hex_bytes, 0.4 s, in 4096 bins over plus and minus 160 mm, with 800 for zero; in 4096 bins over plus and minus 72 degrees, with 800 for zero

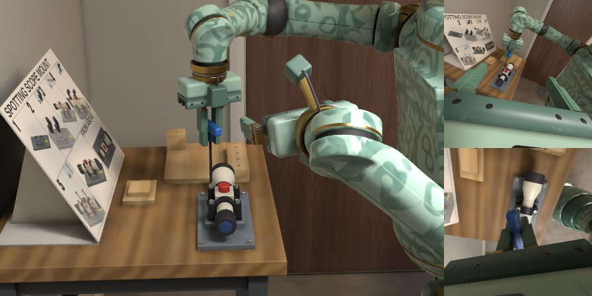R -30 505 1314, -2 100 3, 90 0 43, 15. L 86 339 958, -22 18 96, 96 -10 24, 110. Base. Camera 666, -1 37 93, 100 1 0

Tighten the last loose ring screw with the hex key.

7EF7F47FB82980A257FFF800800800800800800000800800800
